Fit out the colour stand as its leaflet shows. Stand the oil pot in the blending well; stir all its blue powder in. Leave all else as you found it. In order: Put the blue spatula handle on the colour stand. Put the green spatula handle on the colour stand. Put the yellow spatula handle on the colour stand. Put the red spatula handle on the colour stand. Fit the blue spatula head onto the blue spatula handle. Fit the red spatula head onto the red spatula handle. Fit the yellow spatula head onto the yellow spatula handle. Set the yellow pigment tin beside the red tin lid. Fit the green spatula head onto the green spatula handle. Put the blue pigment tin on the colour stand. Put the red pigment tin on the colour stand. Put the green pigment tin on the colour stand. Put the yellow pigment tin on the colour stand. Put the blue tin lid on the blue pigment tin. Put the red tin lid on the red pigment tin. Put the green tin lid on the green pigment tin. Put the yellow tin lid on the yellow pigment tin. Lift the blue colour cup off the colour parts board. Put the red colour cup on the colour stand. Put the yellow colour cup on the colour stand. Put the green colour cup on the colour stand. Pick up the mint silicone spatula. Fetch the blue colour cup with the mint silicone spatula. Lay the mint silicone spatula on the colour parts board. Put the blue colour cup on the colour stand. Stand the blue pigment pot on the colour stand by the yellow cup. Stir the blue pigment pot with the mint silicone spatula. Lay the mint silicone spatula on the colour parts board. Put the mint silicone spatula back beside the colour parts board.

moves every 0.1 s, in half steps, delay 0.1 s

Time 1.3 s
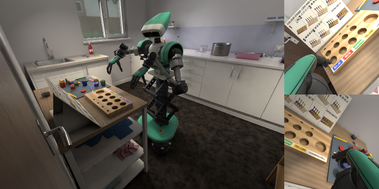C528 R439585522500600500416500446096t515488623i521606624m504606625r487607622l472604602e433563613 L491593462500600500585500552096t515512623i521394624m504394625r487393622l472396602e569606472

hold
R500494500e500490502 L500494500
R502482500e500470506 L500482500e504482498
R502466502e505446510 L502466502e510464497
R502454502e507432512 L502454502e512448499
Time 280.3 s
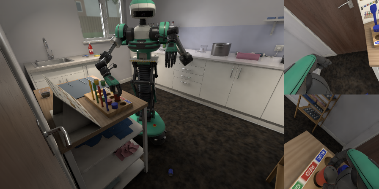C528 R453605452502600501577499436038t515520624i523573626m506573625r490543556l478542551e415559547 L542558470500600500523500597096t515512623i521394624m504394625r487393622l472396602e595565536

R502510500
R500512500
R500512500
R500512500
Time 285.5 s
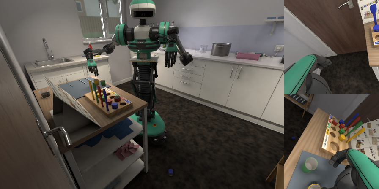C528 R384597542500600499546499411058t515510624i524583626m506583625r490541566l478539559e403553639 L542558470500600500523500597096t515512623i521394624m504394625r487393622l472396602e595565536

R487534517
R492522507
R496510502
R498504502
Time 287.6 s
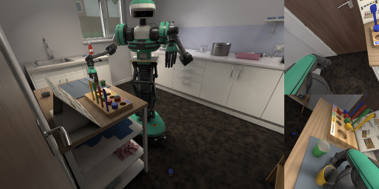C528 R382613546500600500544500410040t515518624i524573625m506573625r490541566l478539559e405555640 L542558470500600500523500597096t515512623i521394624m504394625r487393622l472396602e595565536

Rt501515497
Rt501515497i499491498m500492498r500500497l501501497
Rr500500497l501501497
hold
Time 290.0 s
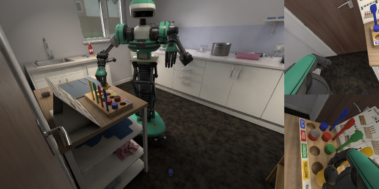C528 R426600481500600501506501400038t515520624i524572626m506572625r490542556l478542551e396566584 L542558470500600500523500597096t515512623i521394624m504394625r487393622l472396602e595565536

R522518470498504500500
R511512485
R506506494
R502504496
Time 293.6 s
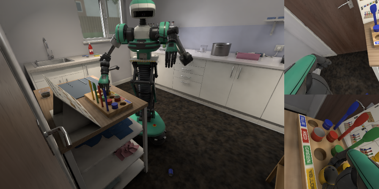C528 R429613477501600498503498400038t516519624i524572626m506572625r490543556l478542551e401570583 L542558470500600500523500597096t515512623i521394624m504394625r487393622l472396602e595565536

Rm500501500
Rt500498500i500502500m500502500
Rt500498500i500502500m500502499
R500498500t500497500i500503500m500503500
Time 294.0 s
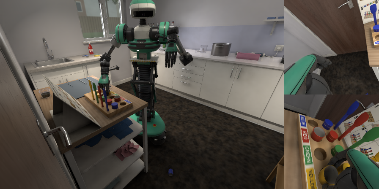C528 R429613477501600498503498400042t515517624i524574626m506574625r490543556l478542551e401571583 L542558470500600500523500597096t515512623i521394624m504394625r487393622l472396602e595565536

R500478500t500495500i500507500m500507500r500500503l500499501
R498454504500496500500t500499500i500503500m500504500r500500504l500498505
R491436521500482500500t500495500i500506500m500507500r500499504l500498504
R481432543502466500500r500498506l501499506
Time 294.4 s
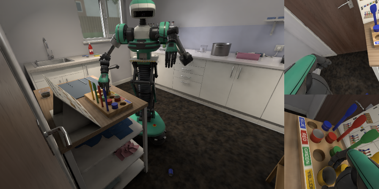C528 R429607478501600498506498400051t515514624i524580626m506579625r490543559l478540553e398568584 L542558470500600500523500597096t515512623i521394624m504394625r487393622l472396602e595565536

R467446572502456500500r500499504
R458464591502452500500r500500502l501500504
R455482603502450500500r500500502
R455492605502450498500r500499502
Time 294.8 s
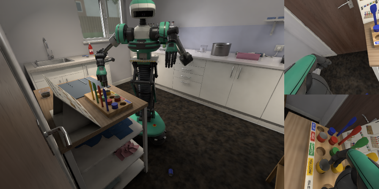C528 R422598493500600498535498406058t515510624i524583626m506583625r490542564l479539558e385554598 L542558470500600500523500597096t515512623i521394624m504394625r487393622l472396602e595565536

R455500603502452498500e457396581
R458504599502452500500e481426571
R460508599502450500500e509478572
R457512601502450500500e527512572
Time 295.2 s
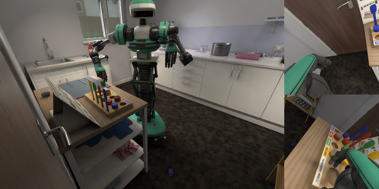C528 R413598513500600499564499423058t515510624i524583626m506583625r490540566l479539559e381540614 L542558470500600500523500597096t515512623i521394624m504394625r487393622l472396602e595565536

R454514599504452500500
R458514593504456500500
R469514572502468500500
R477516548502480500500
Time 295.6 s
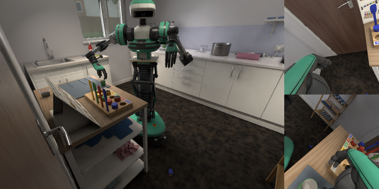C528 R404600532501600499584499446058t515510624i524583626m506583625r490540566l479539559e387544626 L542558470500600500523500597096t515512623i521394624m504394625r487393622l472396602e595565536

R486514527502488500500
R493508514502492500500
R497504508
hold
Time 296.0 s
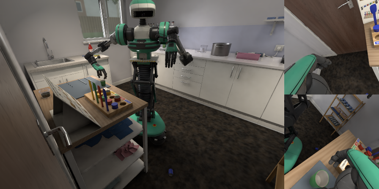C528 R402603537501600499588499453058t515510624i524583626m506583625r490540566l479539559e388544627 L542558470500600500523500597096t515512623i521394624m504394625r487393622l472396602e595565536

hold
hold
R500500500
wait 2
R500512502502500502500
R500526502
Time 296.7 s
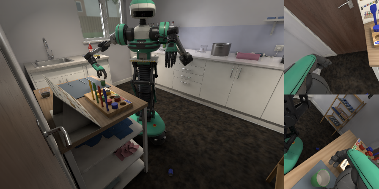C528 R401603538501600500588499453058t515510624i524583626m506583625r490540566l479539559e388544627 L542558470500600500523500597096t515512623i521394624m504394625r487393622l472396602e595565536

R498536502
R498536500
R500530500
R500522500t500504500i500497500m500497500
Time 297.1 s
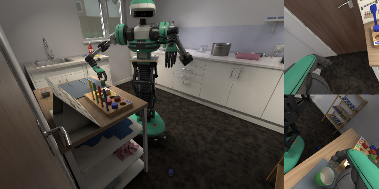C528 R401610538500600501588500453058t515510624i524583626m506583625r490540566l479539559e388545626 L542558470500600500523500597096t515512623i521394624m504394625r487393622l472396602e595565536

R500514500t500510500i500492500m500492500
R500508500t500513500i500488500m500488500
R500504500t500512500i500488500m500488500
R500502500t500509500i500494500m500495500
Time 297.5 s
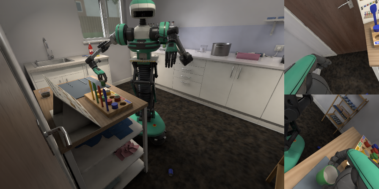C528 R401613538500600501588500453040t515519624i524574626m506575625r490540566l479539559e388546625 L542558470500600500523500597096t515512623i521394624m504394625r487393622l472396602e595565536

Rt500501499i499499499m500500499
Rt500507499i499497499m500498499r500500498l500500499
Rt501513497i499494498m500495498r500500497l500500497
Ri499493499l501500497
Rt501514497i499491498m500492498r500500497
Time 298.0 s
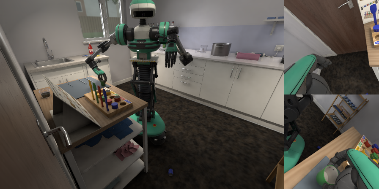C528 R401613538500600501588500453038t515520624i524573625m506574625r490540563l478539557e388546625 L542558470500600500523500597096t515512623i521394624m504394625r487393622l472396602e595565536

Rr500500497l501501498
Rt501513498l500500498
R500488500t501514498i499492499r500500497l500500498
R500466500l500500498e496488506
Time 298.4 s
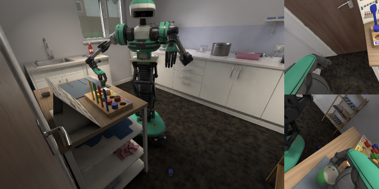C528 R401612538500600501588500453038t515520624i524572625m506573625r490540560l479540555e388545626 L542558470500600500523500597096t515512623i521394624m504394625r487393622l472396602e595565536

R502438500e497484510
R502414500i499493499m500494499r500501498l500501498e499484510
R502396500e499488508
R500388500e496488504
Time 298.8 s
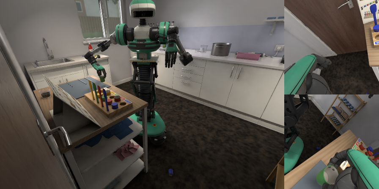C528 R401596538500600500588500453038t515520624i524572626m506573625r490541558l478541552e388543628 L542558470500600500523500597096t515512623i521394624m504394625r487393622l472396602e595565536

R500384500t501514497m500493498r500501498l500501499e494492498
R500380500e489488491
R500380500e485484485
R500380500r499502499e480482477
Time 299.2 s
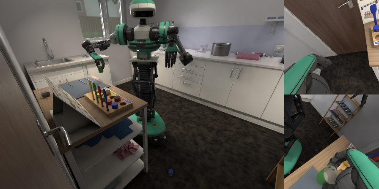C528 R401573538500600500588500453038t515520624i524573626m506573625r490542556l478542551e386541627 L542558470500600500523500597096t515512623i521394624m504394625r487393622l472396602e595565536

R502382500e476476474
R502388500e476474472
R500402500e478472471
R500422498e480470477
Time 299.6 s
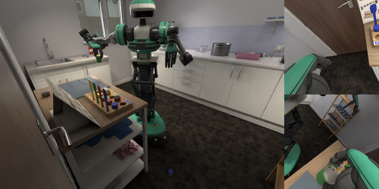C528 R401550538500600500588500453038t515520624i524573626m506573625r489543556l478542551e382536621 L542558470500600500523500597096t515512623i521394624m504394625r487393622l472396602e595565536

R500450500
hold
hold
R500500500
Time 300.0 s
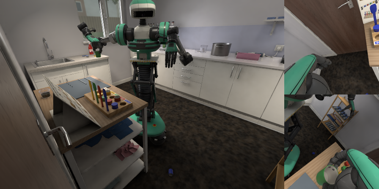C528 R401544538500600501588500453038t515520624i524573626m506573625r489543556l478542551e380533619 L542558470500600500523500597096t515512623i521394624m504394625r487393622l472396602e595565536

hold
R500500500
R500506500e502514496 L500506500
R500516500e503534490 L500516500e504512500
R500528500e503554484 L500528500e504526498
R500538498e503568482 L500540500e504538496
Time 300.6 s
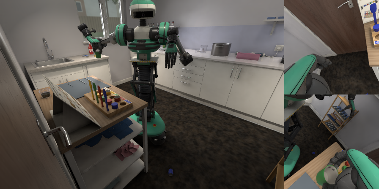C528 R401547538500600501588500453038t515520624i524573626m506573625r489543556l478542551e381539618 L542561470500600500523500597096t515512623i521394624m504394625r487393622l472396602e596567536

R498548498e505574482 L500548498e504546498
R498556498e507578484 L500558498e506548502
R500554500e507574486 L500556500e504550502
R500548500e505568486 L500548502e502548496
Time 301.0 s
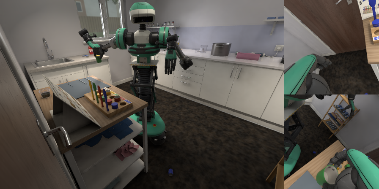C528 R401558538500600501588500453038t515520624i524573626m506573625r489543556l478542551e382554615 L542572470500600500523499597096t515512623i521394624m504394625r487393622l472396602e597577537

R500546500e503566486 L500544500500500500500e502546494
R500546500e503564484 L500546500e502546494
R500546500502500500500e503564486 L500548498e502548496
R500542500e503560486 L500544500e502546494
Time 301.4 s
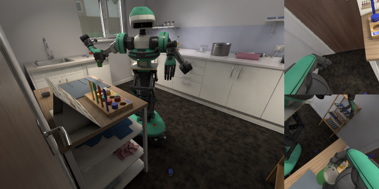C528 R401568538500600501588500453038t515520624i524573626m506573625r489543556l478542551e383568612 L542582470500600501523499597096t515512623i521394624m504394625r487393622l472396602e597587536

R500544500e503560486 L500544500e502544494
R500542500e503558486 L502542500e501544492
R500544500e503560486 L502544500502500500500e501546492
R500544500e503560486 L500544500e501546492
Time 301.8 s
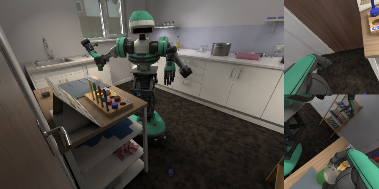C528 R401577538500600501588500453038t515520624i524573626m506573625r489543556l478542551e383580609 L542591470500600501523499597096t515512623i521394624m504394625r487393622l472396602e598596535

R500544500e503560486 L500544500e501546492
R500544500e503560484 L500544500e504548494
R500544500e503562484 L500544500e504548494
R500542500e503560484 L500542500e503546492
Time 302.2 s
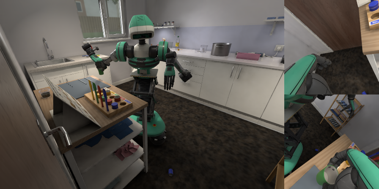C528 R401586538500600501588500453038t515520624i524573626m506573625r489543556l478542551e384592606 L542600470500600501523499597096t515512623i521394624m504394625r487393622l472396602e598606533

R500542500e503560482 L500542500e503546492
R500542502e503562482 L500540500e503546492
R502536502e501556482 L500534502498500500500e503544488
R502524502e493544484 L500524502e503540480
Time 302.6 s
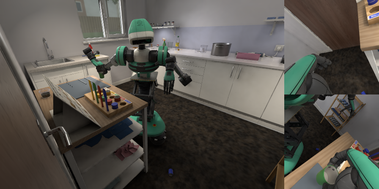C528 R401594538500600501588500453038t515520624i524573626m506573625r489543556l478542551e385604602 L542608470500600501523499597096t515512623i521394624m504394625r487393622l472396602e599615532

R500512502e493524492 Le509518483
R500504502498500500500e498508498 L500502500
hold
hold
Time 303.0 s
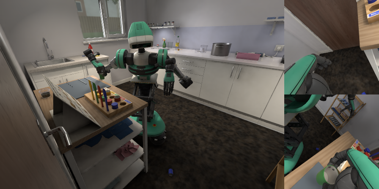C528 R401596538500600500588500453038t515520624i524573626m506573625r489543556l478542551e384608601 L542609470500600500523500597096t515512623i521394624m504394625r487393622l472396602e600617529

R500502500
hold
R500500498
R502482498500506500500e490482505
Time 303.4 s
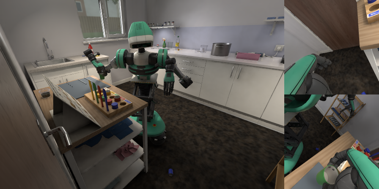C528 R401596538500600500588500453038t515520624i524573626m506573625r489543556l478542551e384607601 L542609470500600500523500597096t515512623i521394624m504394625r487393622l472396602e600617529

R504458496500516500500e481458511
R513434485500526500500e469430514
R524422468500534500500e462418500
R544432445500540500500 Le504498502
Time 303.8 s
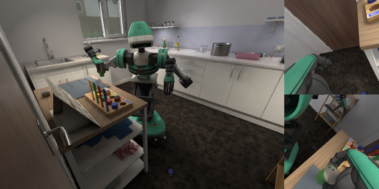C528 R403584535500600501580500439038t515520624i524573626m506573625r489543556l478542551e378595603 L542609470500600500523500597096t515512623i521394624m504394625r487393622l472396602e600617529

R559452424500542500500
R568480411500544500500
R570502409498544500500
R572520409498544500500
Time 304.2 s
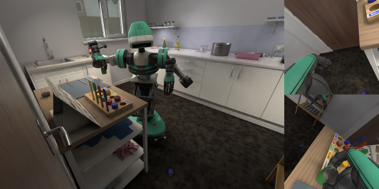C528 R416578519500600502558502419038t515520624i524573626m506573625r489543556l478542551e372578597 L542609470500600500523500597096t515512623i521394624m504394625r487393622l472396602e600617529

R570530409498544500500
R568538409498544500500
R566540409496544500500
R564544408496546500500e517388419
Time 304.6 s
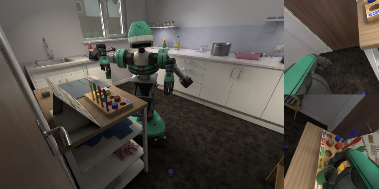C528 R430584500500600502532502405038t515520624i524573626m506573625r489543556l478542551e371556586 L542609470500600500523500597096t515512623i521394624m504394625r487393622l472396602e600617529

R560546406496544500500e532390402
R554548402496536500500e543406393
R546548401496528500500
R530550404
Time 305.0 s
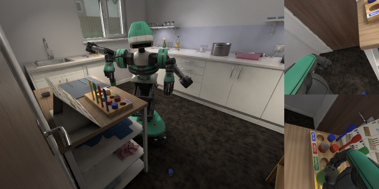C528 R441594481500600502507502400038t515520624i524573626m506573625r489543556l478542551e380536565 L542610470500600500523500597096t515512623i521394624m504394625r487393622l472396602e600617529

R514548409
R497540430498502498500
R485528453
R482516473
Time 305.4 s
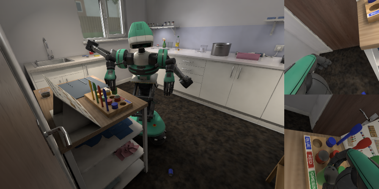C528 R443602467500600502504502400038t515520624i524573626m506573625r489543556l478542551e386534553 L542609470500600500523500597096t515512623i521394624m504394625r487393622l472396602e600617529

R487508487
R496504494
R498502496
hold
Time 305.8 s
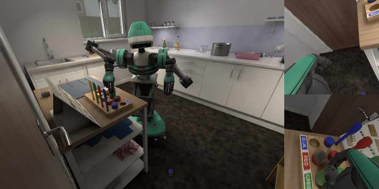C528 R441603465500600501504501400038t515520624i524573626m506573625r489543556l478542551e386535552 L542609470500600500523500597096t515512623i521394624m504394625r487393622l472396602e600617529

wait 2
R498500500
R494504502498500500500
R492508503
R492510505
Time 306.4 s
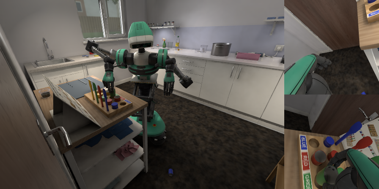C528 R440604465500600500504500400038t515520624i524573626m506573625r489543556l478542551e385535552 L542609470500600500523500597096t515512623i521394624m504394625r487393622l472396602e600617529

R494510502500500498500t502514497m499493498
R496510502
R498512500
R500512500
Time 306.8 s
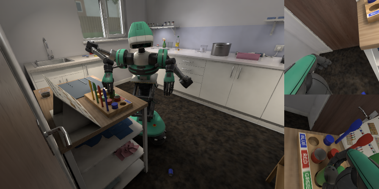C528 R439606465501600500504500400038t516520624i524573626m506573625r489543556l478542551e384536553 L542609470500600500523500597096t515512623i521394624m504394625r487393622l472396602e600617529

R502512500
R500510502
R500512502
R500512500
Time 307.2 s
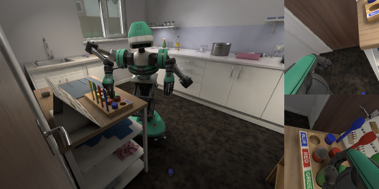C528 R439608465501600500504500400038t516520624i524573626m505573625r489543556l478542551e384537552 L542609470500600500523500597096t515512623i521394624m504394625r487393622l472396602e600617529

R500512500
R500512500
R500512500
R500512500
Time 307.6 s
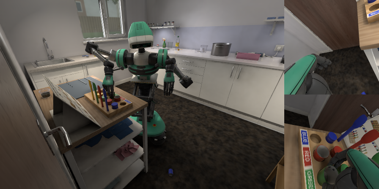C528 R439611465501600500504500400038t516520624i524573626m505573625r489543556l478542551e385538551 L542609470500600500523500597096t515512623i521394624m504394625r487393622l472396602e600617529

R500510500t500514497
R500512500
R500510500
hold
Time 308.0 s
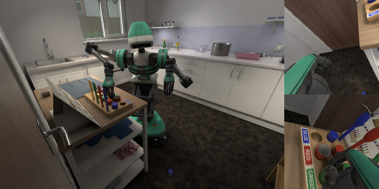C528 R440613465501600500504500400037t516520624i524572626m505573625r489543556l478542551e385538551 L542609470500600500523500597096t515512623i521394624m504394625r487393622l472396602e600617529

R500498500
hold
R500500500
hold
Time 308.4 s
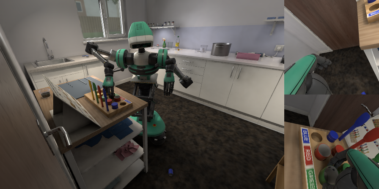C528 R440613465501600500504500400038t516520624i524572626m505573625r489543556l478542551e385538551 L542610470500600500523499597096t515512623i521394624m504394625r487393622l472396602e600617529

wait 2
Rt500507499i500496499m500497499
R500502502t500501500i500500501m500499500
Rt500499500i500501500m500501500
Rt500498500i500502500m500502500
R498502500t500498500i500502499m500502500
R498498500t500497500i500503500m500503500
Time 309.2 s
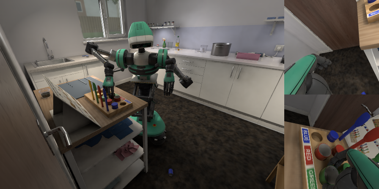C528 R440613465501600500504500400042t515518624i524574626m505575625r489543556l478542551e385538551 L542609470500600500523500597096t515512623i521394624m504394625r487393622l472396602e600617529

R500478500t500495500i500507500m500505500r500498504l501498502
R502454500m501505500r500499503l501498503
R502430500r500498507l501498506
R500420500i499501500r500500504
